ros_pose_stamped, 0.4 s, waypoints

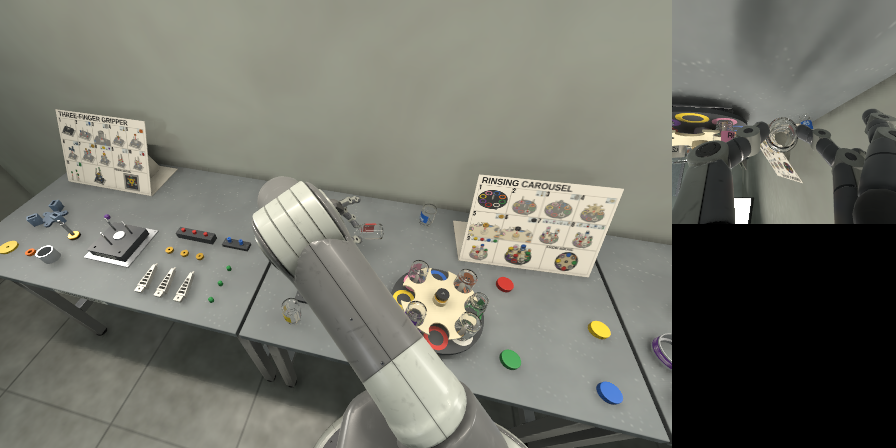R 623 272 135, 36 -62 -69, 92 35 17, 34, tips 0 -31 175, 30 107 170, 0 26 178, -30 107 170. Base. Camera 16 177 855, 64 17 -75, 25 -97 0
pose: {position: {x: 0.6227, y: 0.2719, z: 0.1353}, orientation: {x: 0.548, y: 0.739, z: -0.154, w: 0.361}}
gripper: {position: 0.0341}
thumb: {thumb_x: 0.0000, thumb_y: -0.0312, thumb_z: 0.1752}
index: {index_x: 0.0303, index_y: 0.1074, index_z: 0.1696}
middle: {middle_x: 0.0000, middle_y: 0.0261, middle_z: 0.1778}
ring: {ring_x: -0.0303, ring_y: 0.1070, ring_z: 0.1705}
base: {forward: 0.0000, left: 0.0000, turn_left: 0.000}

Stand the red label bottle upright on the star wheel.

pose: {position: {x: 0.6079, y: 0.2543, z: 0.2247}, orientation: {x: 0.483, y: 0.805, z: -0.096, w: 0.331}}
gripper: {position: 0.0196}
thumb: {thumb_x: 0.0000, thumb_y: -0.0101, thumb_z: 0.1685}
index: {index_x: 0.0303, index_y: 0.0977, index_z: 0.1755}
middle: {middle_x: 0.0000, middle_y: -0.0058, middle_z: 0.1648}
ring: {ring_x: -0.0303, ring_y: 0.1011, ring_z: 0.1734}
